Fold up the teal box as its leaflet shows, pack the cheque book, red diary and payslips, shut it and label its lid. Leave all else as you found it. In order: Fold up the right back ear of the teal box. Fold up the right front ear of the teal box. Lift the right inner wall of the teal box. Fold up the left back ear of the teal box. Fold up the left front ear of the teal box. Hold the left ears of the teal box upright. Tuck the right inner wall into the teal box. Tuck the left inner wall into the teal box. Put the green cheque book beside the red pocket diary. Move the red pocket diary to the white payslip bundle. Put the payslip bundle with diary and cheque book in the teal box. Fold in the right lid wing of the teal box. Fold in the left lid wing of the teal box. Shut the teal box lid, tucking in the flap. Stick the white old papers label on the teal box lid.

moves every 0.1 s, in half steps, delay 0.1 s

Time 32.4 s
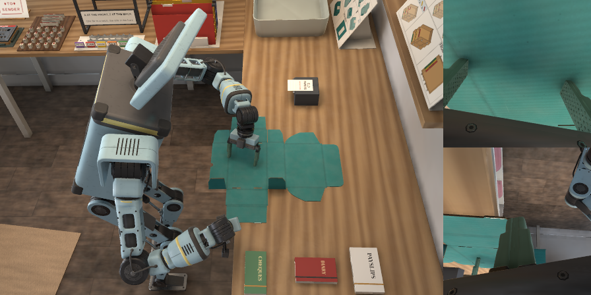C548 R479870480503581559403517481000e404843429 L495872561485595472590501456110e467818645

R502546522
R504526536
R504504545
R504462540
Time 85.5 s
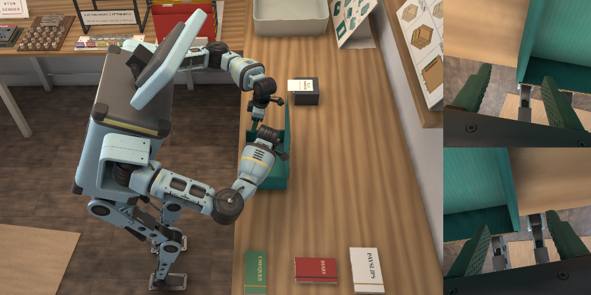C548 R506847524478598500502501400073e483801455 L507848590477597503486500401066e473799651

R468468463505466487500 L478472529495534488529
R464474456502466488500 L479478527496536491500
R462478447503466490500 L480478526496536491500
R460486430502468492500 L480482521497536492500
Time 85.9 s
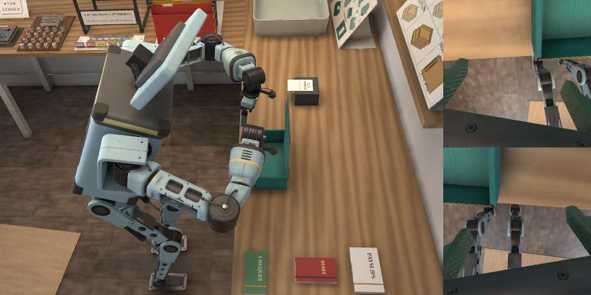C548 R498839516489599499527502404110e480795444 L503841596487599503461498408110e468795659

R456494416503470495500 L482486518497536494500
R453500408502472496500 L484488514497538496500
R455504404501472498500 L485490512497538496500
R456506403500474500500 L486492510497536496500
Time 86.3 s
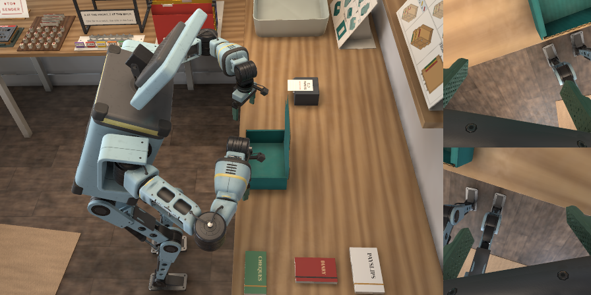C548 R489837499495600499549502413110e468793427 L499837600493600503437498422110e463793665

R456506403500476500500 L486494509499536497500
R455506404500474500500e399472425 L488496505499538497500
R457506405500474500500 L489496503499538497500
R456506403500476500500 L489498503498536499500
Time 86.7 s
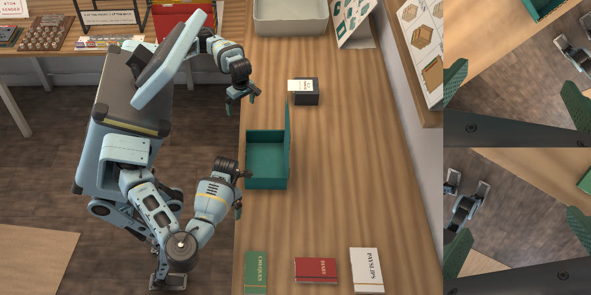C548 R480838478496600498565501424110e448789409 L496836602496600503418498443110e460792668

R456506403501476498500 L488498505498536499500
R456506403501474498500 L487498504498538499500
R455506404501474498500 L487498502498538499500
R455506404501474498500 L489498503501536498500
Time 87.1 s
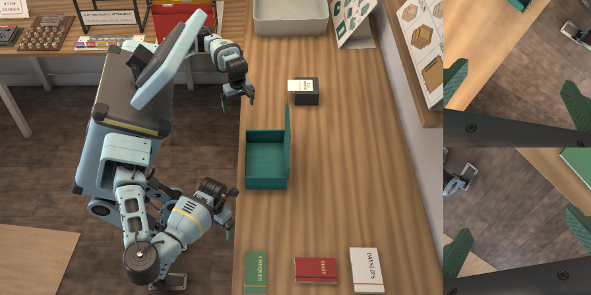C548 R470840457497600498578501437110e421781399 L493835603498600502405499468110e458792670

R455506404500474500500 L488498505501536498500e491490509
R456506403500474500500 L488496505498538499500
R460506409501476498500 L489496503498534499500
R473504443501484498500 L493500501498520499500
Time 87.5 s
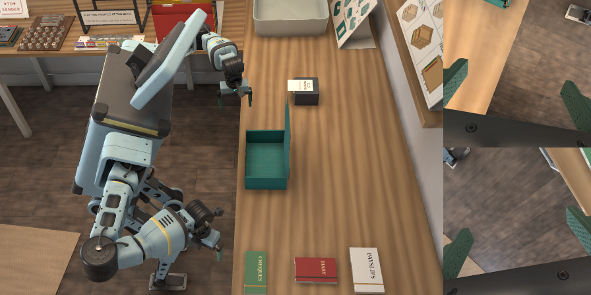C548 R460841436499600499588501453110e396770399 L491834604499600502400500496110e456790672

L497500501500508500500
hold
R502500501
hold
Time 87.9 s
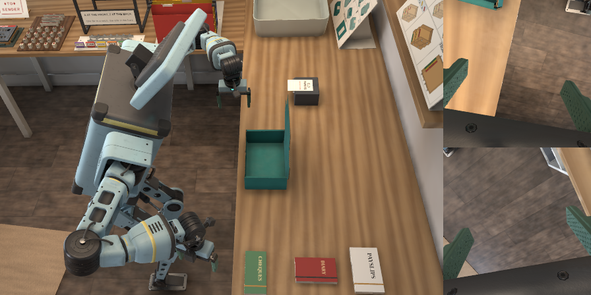C548 R457841429499600499591500460110e389766400 L490834604500600501400500505110e455790672

hold
L498500499
L498500499
hold
hold
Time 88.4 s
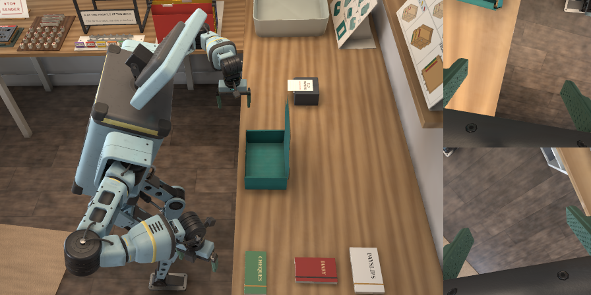C548 R457841429499600499591500460110e389766400 L489834604500600501400500505110e455790672

B502499504
B509496516
L500500500 B519492534
B528488550
B534486560
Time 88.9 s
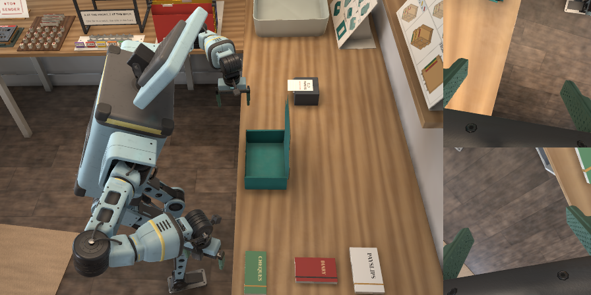C548 R465841431500600499593500464110e399766399 L489834608500600501400500500110e453790674

B538485565
B538486565
B534487561
B528489550
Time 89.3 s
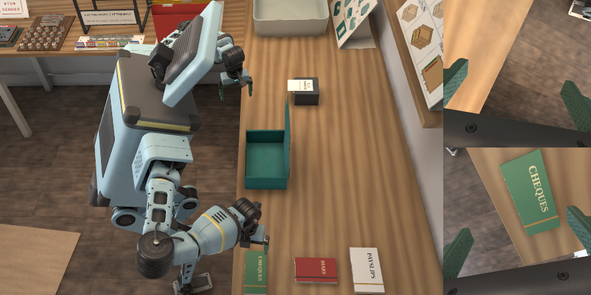C548 R502841441500600499598500482110e442766398 L492834619500600501402500482110e443790678

B519492535
B509496517
hold
hold
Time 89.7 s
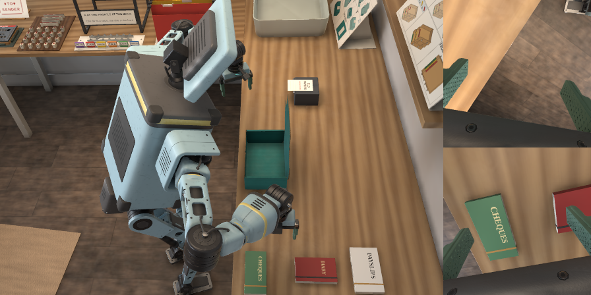C548 R523842451499600499600501493110e468766401 L493834627499600501404500471110e437790680

hold
hold
hold
hold
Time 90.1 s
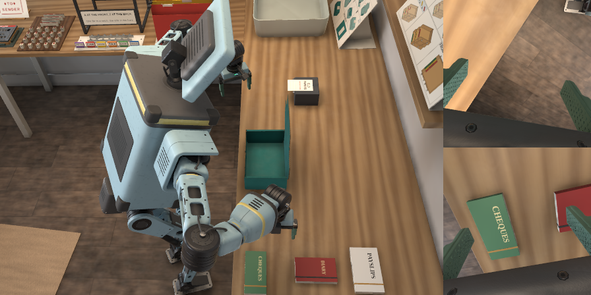C548 R521841451500600499600500493110e467766401 L492834627499600501404500471110e437790680

L500500500
hold
hold
R476522476500500500491
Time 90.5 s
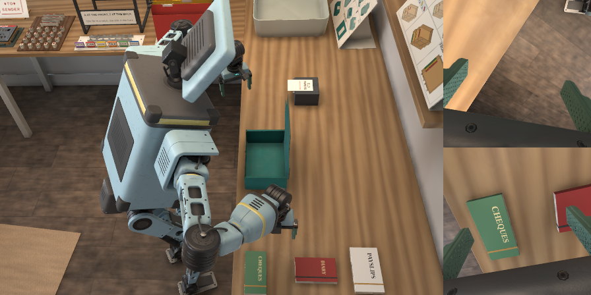C548 R521841451500600499600500493110e467766401 L492834627499600501404500471110e437790680

R450544454
R439552443
R441554444503500499500e441474505
R446558447e453484505
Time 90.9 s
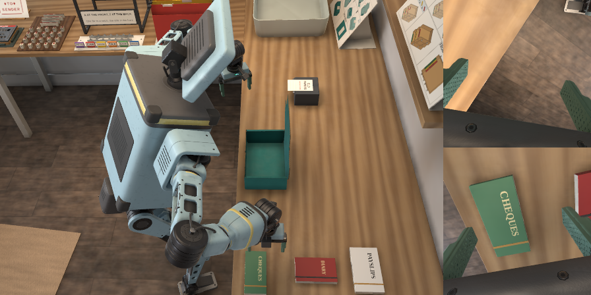C548 R512850442500600499600500493101e458761401 L492834627499600501404500471110e437790680

R456556455
R474536473
R490514493
hold
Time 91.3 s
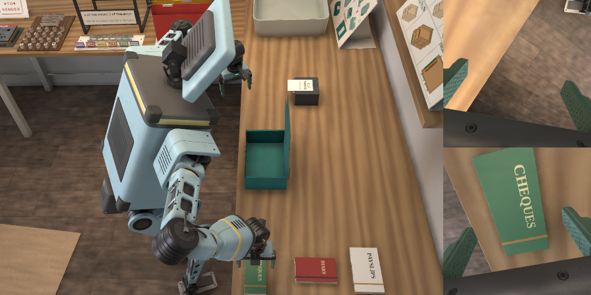C548 R504860434500600500600500493101e451758402 L492834627499600501404500471110e437790680

R500500500
R500504500
R501532498
R501560498
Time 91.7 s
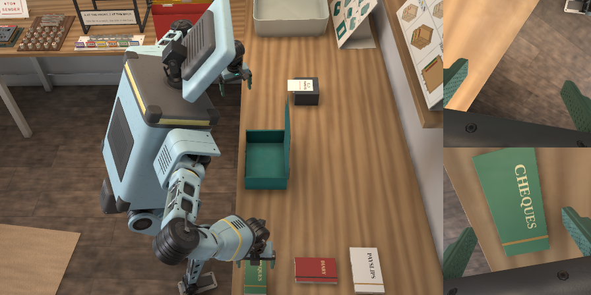C548 R504861434500600500600500493101e452758402 L492834627499600501404500471110e437790680

R501562498
R501548498e527526496
R498526499
hold
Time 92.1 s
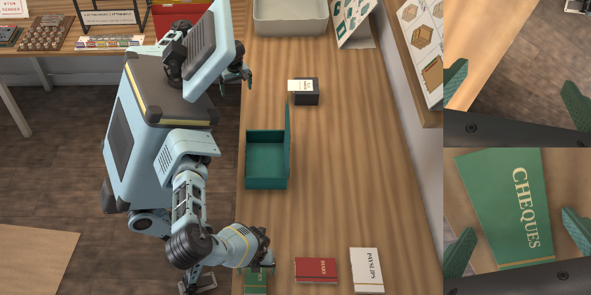C548 R504873434500600500600500493101e459763401 L492834627499600501404500471110e437790680

hold
hold
R502500501500500500460
R500500500500500500460
R500500500500500500460
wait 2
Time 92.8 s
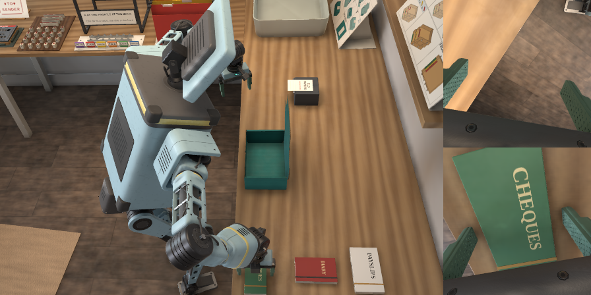C548 R504873434500600500600500493101e460764401 L492834627499600501404500471110e437790680

hold
R500500500500500500460
R500500500500500500460
R500500500500500500490
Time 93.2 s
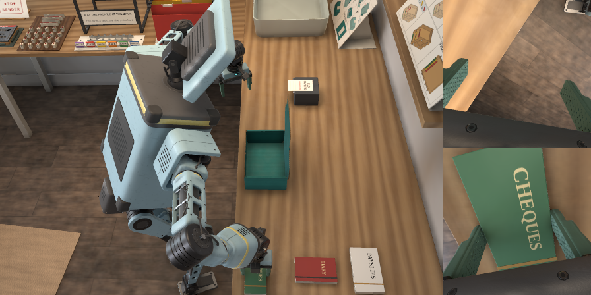C548 R504873434500600500600500493074e460764401 L492834627499600501404500471110e437790680

R500500500500500500490
R500494500500500500490
R502462501500502500500
R509430500500506500500
R522436500500518500500
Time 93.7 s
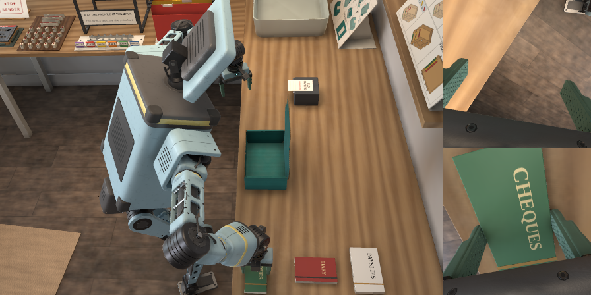C548 R504868434500600500600500492074e458763401 L492834627499600501404500471110e437790680

R536462501500532500500e496508498
R546484499500538500500
R546496499500538500500
R543500500500538500500
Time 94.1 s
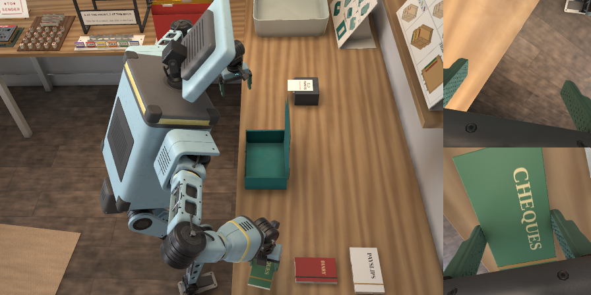C548 R512860434500600500595500469074e456762401 L492834627499600501404500471110e437790680

R545500501500540500500
R545500501500540500500
R545500501500538500500
R546500499498538499500
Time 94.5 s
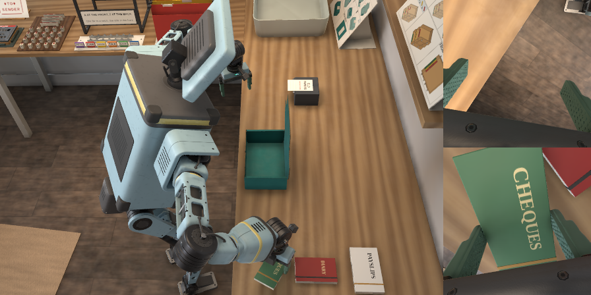C548 R522860434500600500582500443074e463766401 L492834627499600501404500471110e437790680

R544500498498538499500
R543500500500538500500e526522502
R543500500500538500500
R545500501500538500500
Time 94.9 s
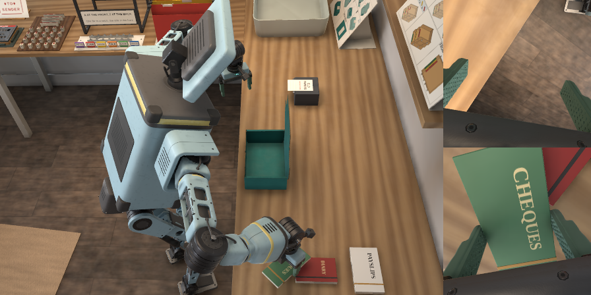C548 R531861434499600500562500422074e470770401 L492834627499600501404500471110e437790680

R545498501499538497500
R543500500500538500500
R543500500500538500500
R545500501500538500500
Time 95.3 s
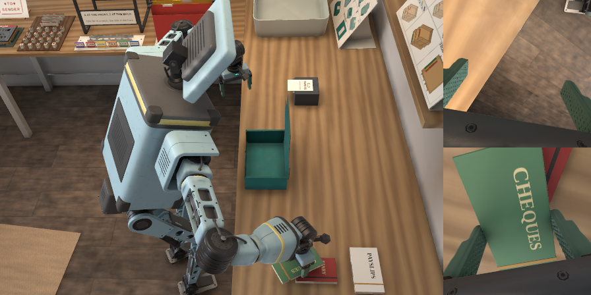C548 R541860434500600500537500407074e477773402 L492834627499600501404500471110e437791680

R545500501498538499500
R546500499498538499500
R543502500500536500500
R536518501501532498500
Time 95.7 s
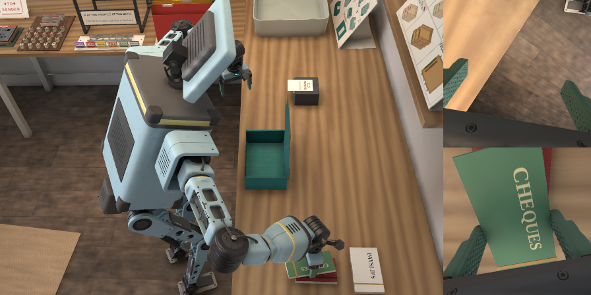C548 R550860434500600500510500400074e484777404 L492834627499600501404500471110e437791680

R530532500501526498500
R516540499500516500500
R506536501
R500522500
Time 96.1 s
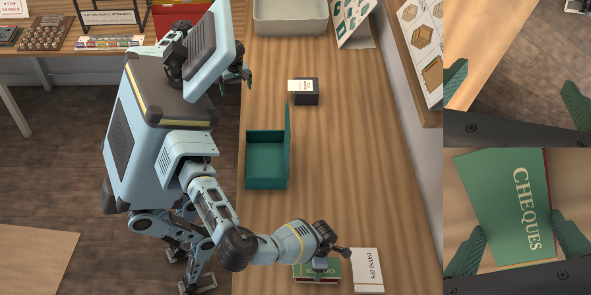C548 R555867434500600500493500400074e490780407 L492834627499600501404500471110e437791680

hold
hold
R500502500500500500536
hold
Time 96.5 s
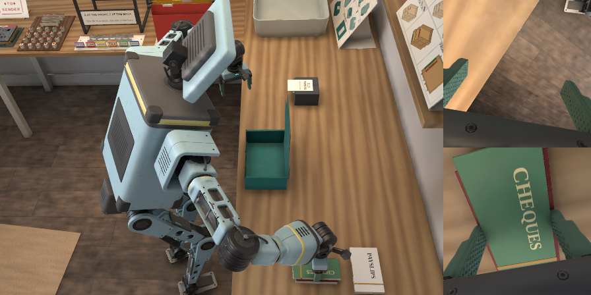C548 R555869434500600500493500400074e491781407 L492834627499600501404500471110e437791680

hold
hold
hold
hold
R500504500
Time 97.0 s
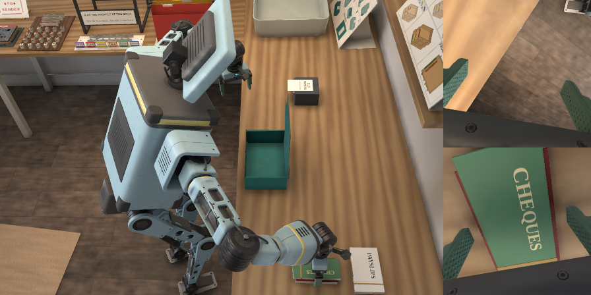C548 R555869434500600500493500400110e491781407 L492834627499600501404500471110e437791680

R500510500
R499516502
R499518502
R500516500
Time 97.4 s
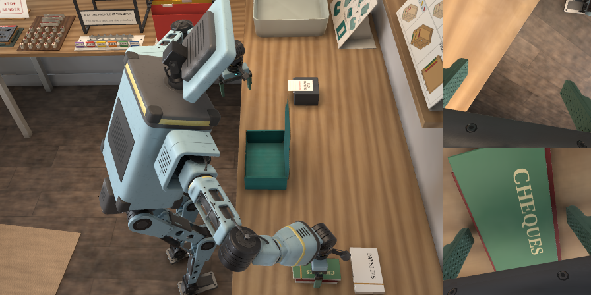C548 R555872434500600500493500400110e492781408 L492834627499600501404500471110e437791680

R500508500
hold
hold
R500500500500500500460
R500500500500500500460
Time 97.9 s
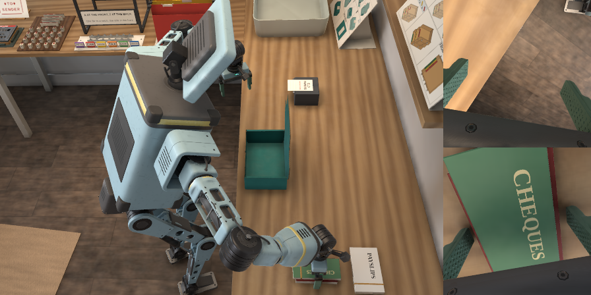C548 R555873434500600500493500400110e493782408 L492834627499600501404500471110e437791680

R500500500500500500460
R500500500500500500460
R500500500500500500490
R500500500500500500490
R500500500500500500490
hold
R502480501
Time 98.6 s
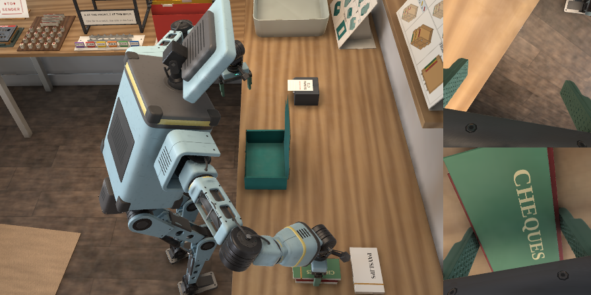C548 R555873434500600500493500400089e493782408 L492834627499600501404500471110e437791680

R504444500500498500500
R512428499500488500500
R524444497498474499500
R535472498500464500500
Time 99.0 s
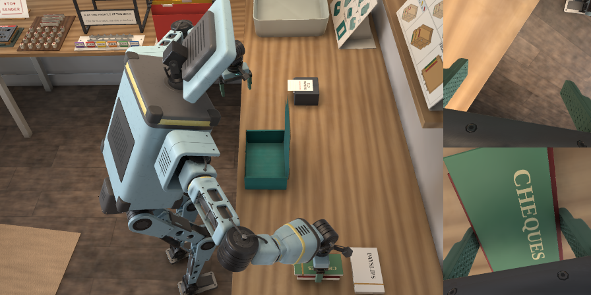C548 R557864434500600500497500400089e490780407 L492834627499600501404500471110e437791680

R539490498500462500500
R538498497500462500500
R537498499500462500500e530508516
R537498499500462500500e530502516
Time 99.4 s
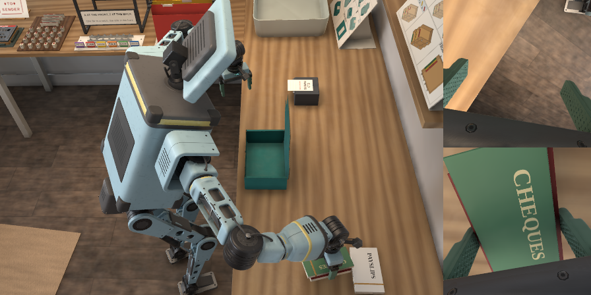C548 R564860433500600500524500403089e495782409 L492834627499600501404500471110e437791680

R538498497498462499500e529504518
R538500497498462499500
R535498498500462500500
R536498496500462500500
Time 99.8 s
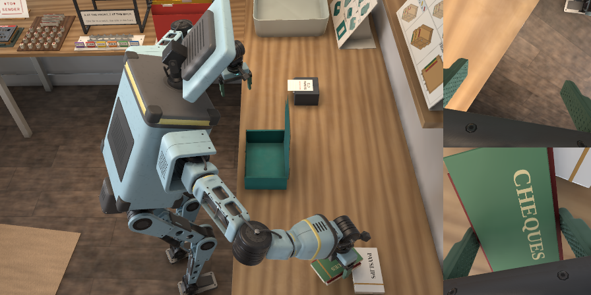C548 R572860433500600500551500414089e501783413 L492834627499600501404500471110e437790680

R536498496500462500500
R537500499500462500500
R537498499500462500500
R536498496498462499500
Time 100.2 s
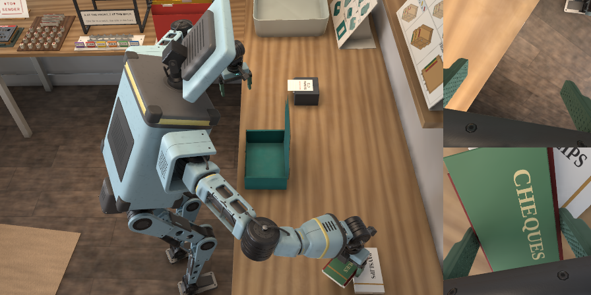C548 R580860432500600500573501432089e507785417 L492834627499600501404500471110e437790680

R536498496499462497500
R537498499500462500500
R537498499500460500500
R538498497500460500500
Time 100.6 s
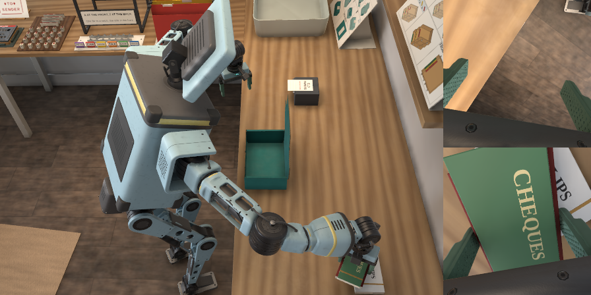C548 R588860432500600500590500455089e513787423 L492834627499600501404500471110e437790680

R538498497500462500500
R535508498500466500500
R530526498498470499500
R519536499498478499500
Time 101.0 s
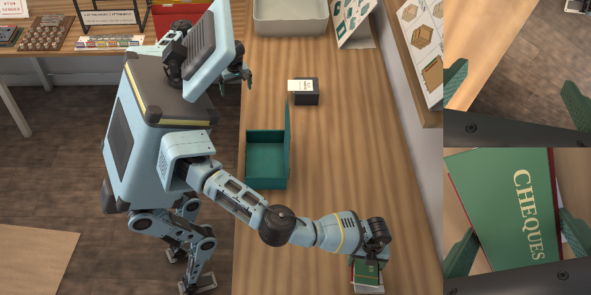C548 R596861431499600501598501482089e521790431 L492834627499600501404500471110e437790680

R509538500
R501528498
R500512500
hold
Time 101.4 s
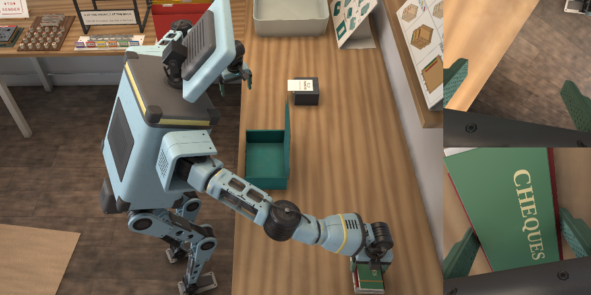C548 R598869431500600500600500492089e524794437 L492834627499600501404500471110e437790680

hold
R498500499500500500521
hold
hold
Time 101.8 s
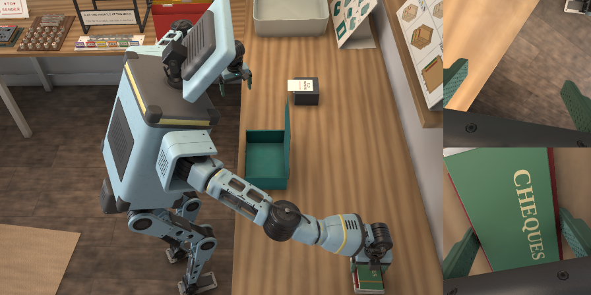C548 R598869431500600500600500492096e524794437 L492834627499600501404500471110e437790680

hold
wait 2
R501504503
R502512505
R502518505
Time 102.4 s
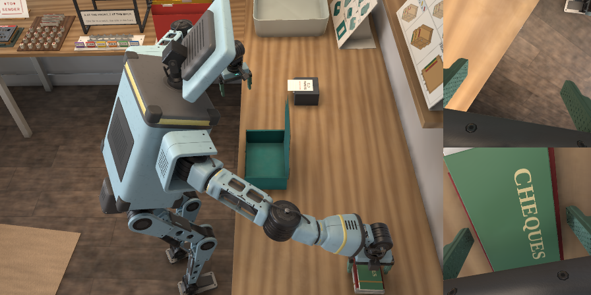C548 R598869431500600500600500492110e524795437 L492834627499600501404500471110e437790680

R501520503
R500516500
R500508500
hold
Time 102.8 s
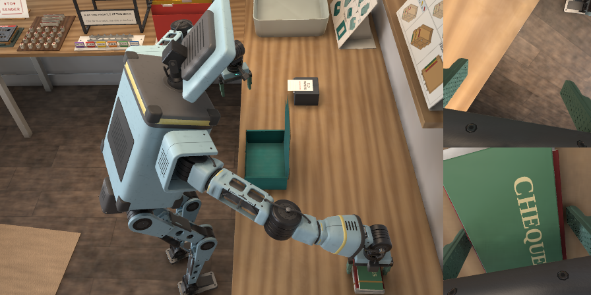C548 R598873432500600500600500492110e525797439 L492834627499600501404500471110e437790680

hold
R500500500500500500460
R500500500500500500460
R500500500500500500460
R500500500500500500460
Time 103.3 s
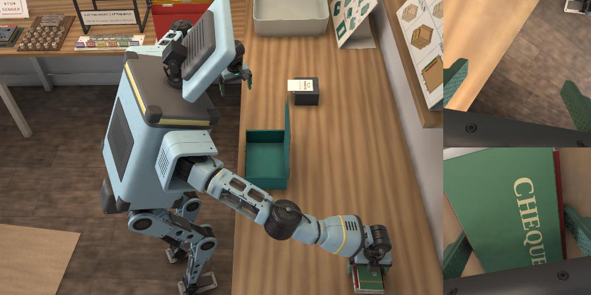C548 R598873432500600500600500492096e525797439 L492834627499600501404500471110e437790680

R500500500500500500490
R500500500500500500490
R500500500500500500490
hold
R500482500
R500450500
R499424502e487456468
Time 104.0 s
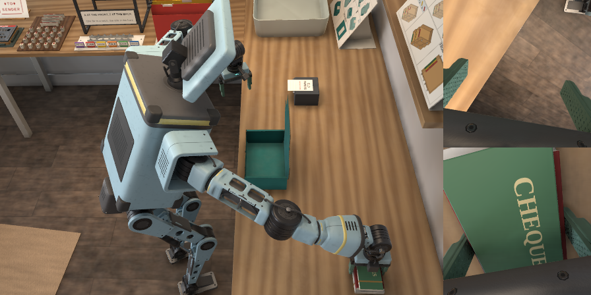C548 R598873432500600500600500492094e525796439 L492834627499600501404500471110e437790680

R495414506500498500500
R484422519500496500500
R468436535502492501500
R454452550502488501500
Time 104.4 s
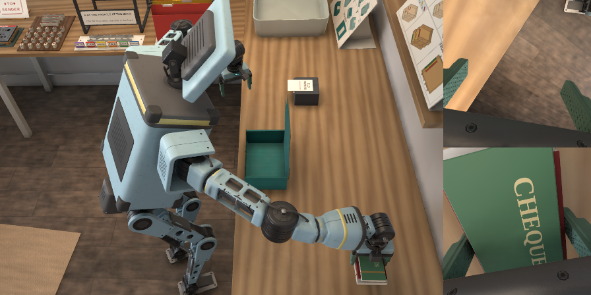C548 R597856433500600499600500493094e521788431 L492834627499600501404500471110e437790680

R443466561500486500500
R438476567500484500500
R437480569502484501500
R437482569502484501500
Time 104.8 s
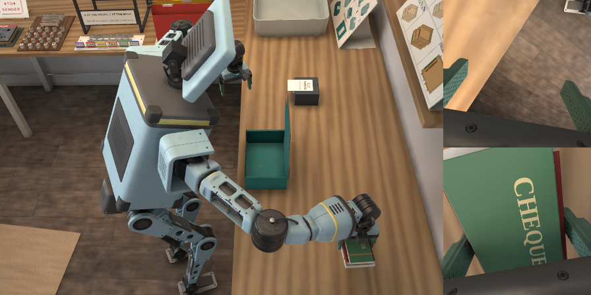C548 R586848445501600499600499503094e513784422 L492834627499600501404500471110e437790680

R437482569502484501500
R435482568502484501500
R438480567501484503500e489488490
R437480569501484503500
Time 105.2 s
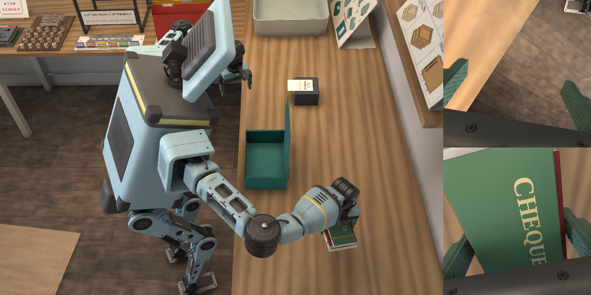C548 R572845460501600500599499515094e508783417 L492834627499600501404500471110e437790680

R437480569502484501500
R452486554502488501500
R477492526500494500500
hold
